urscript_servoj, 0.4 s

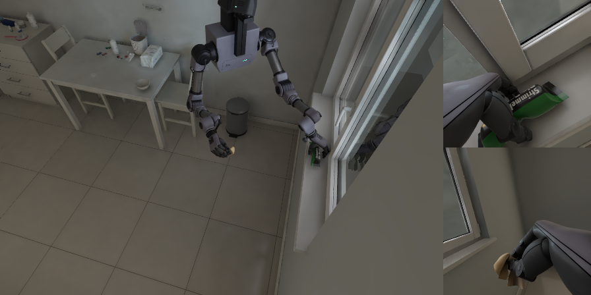R joints 1 14 115 11 -39 56, 579 -298 345, 65 51 -56, 74 -58 34, 0, tips 16 32 124, 20 44 123, 5 40 121, -11 47 122, -28 48 109. L joints 51 -2 49 152 69 -125, 746 211 248, 14 -5 -99, -65 -76 -5, 66, tips 15 -5 125, 24 -87 126, 5 -86 126, -14 -84 123, -36 -84 111. Torso joints 559. Base. Camera 1412 -724 1565, -57 26 -78, 42 91 -1
servoj([0.0188, 0.2521, 2.0029, 0.1932, -0.6877, 0.9728]) # right
rq_move(255) # right
set_thumb([0.016, 0.032, 0.124]) # right
set_index([0.020, 0.044, 0.123]) # right
set_middle([0.005, 0.040, 0.121]) # right
set_ring([-0.011, 0.047, 0.122]) # right
set_little([-0.028, 0.048, 0.109]) # right
servoj([0.8885, -0.0264, 0.8554, 2.6561, 1.2049, -2.1744]) # left
rq_move(79) # left
set_thumb([0.015, -0.005, 0.125]) # left
set_index([0.024, -0.087, 0.126]) # left
set_middle([0.005, -0.086, 0.126]) # left
set_ring([-0.014, -0.084, 0.123]) # left
set_little([-0.036, -0.084, 0.111]) # left
set_torso([0.559])
set_base([0.000, 0.000, 0.0000])

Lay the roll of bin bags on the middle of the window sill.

servoj([0.0201, 0.2512, 2.0025, 0.1930, -0.6891, 0.9728]) # right
set_thumb([0.020, 0.067, 0.107]) # right
set_index([0.019, 0.027, 0.114]) # right
set_middle([0.005, 0.037, 0.119]) # right
set_ring([-0.011, 0.048, 0.122]) # right
servoj([0.8881, -0.0272, 0.9402, 2.6688, 1.2806, -2.2151]) # left
rq_move(72) # left
set_thumb([0.015, -0.004, 0.125]) # left
set_index([0.024, -0.089, 0.125]) # left
set_middle([0.005, -0.089, 0.125]) # left
set_ring([-0.015, -0.089, 0.122]) # left
set_little([-0.037, -0.089, 0.109]) # left
set_base([0.000, 0.000, 0.0004])
